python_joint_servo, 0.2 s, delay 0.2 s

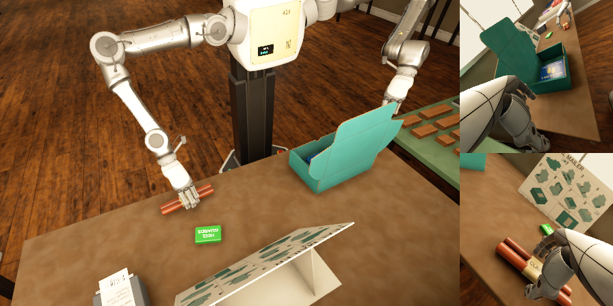R joints 10 96 -61 111 12 -9 74, 462 -520 826, 0 0 -100, 97 22 0, 67, tips 12 9 134, 25 92 135, 7 92 135, -11 93 132. L joints 72 90 -99 134 66 -23 13, 494 286 937, 0 0 -100, -57 82 0, 59, tips 10 0 134, 16 -103 135, 7 -47 80, -11 -44 72. Torso joints 747. Base. Camera 1080 -537 1595, -68 21 -70, 37 93 -8
right.servo_j([0.176, 1.673, -1.061, 1.933, 0.202, -0.164, 1.291])
right.gripper.move(0.067)
right.move_thumb(0.012, 0.009, 0.134)
right.move_index(0.025, 0.092, 0.135)
right.move_middle(0.007, 0.092, 0.135)
right.move_ring(-0.011, 0.093, 0.132)
left.servo_j([1.251, 1.576, -1.736, 2.342, 1.152, -0.398, 0.227])
left.gripper.move(0.059)
left.move_thumb(0.010, 0.000, 0.134)
left.move_index(0.016, -0.103, 0.135)
left.move_middle(0.007, -0.047, 0.080)
left.move_ring(-0.011, -0.044, 0.072)
torso.move(0.747)
base.move(0.000, 0.000, 0.000)

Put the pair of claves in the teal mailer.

right.servo_j([0.159, 1.643, -1.048, 1.910, 0.186, -0.169, 1.287])
right.move_middle(0.007, 0.093, 0.135)
left.move_thumb(0.011, 0.000, 0.134)
left.move_index(0.016, -0.102, 0.135)
left.move_middle(0.007, -0.047, 0.081)
